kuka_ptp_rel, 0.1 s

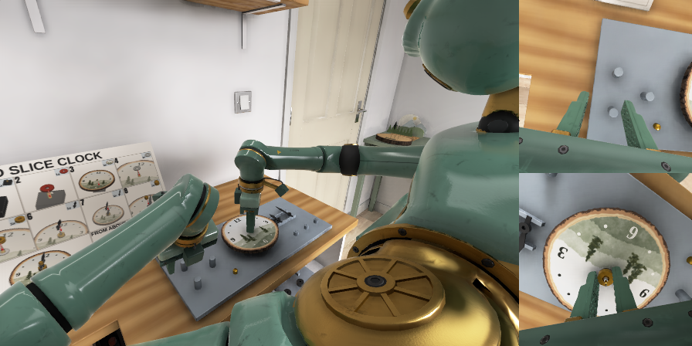R joints 84 11 -77 82 -149 119 164, 524 -16 62, 0 0 -100, -69 73 0, 19. L joints 78 54 -73 128 -157 106 33, 485 206 92, 40 -3 -92, -9 -100 0, 45. Torso joints 251. Base. Camera 85 354 483, 68 -61 -41, -66 -75 3

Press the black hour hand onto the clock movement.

R: PTP_REL {A1 -0.05, A2 0.13, A3 0.06, A4 0.17, A5 0.01, A6 0.02, A7 0.10}
R: GRIP(33.5)
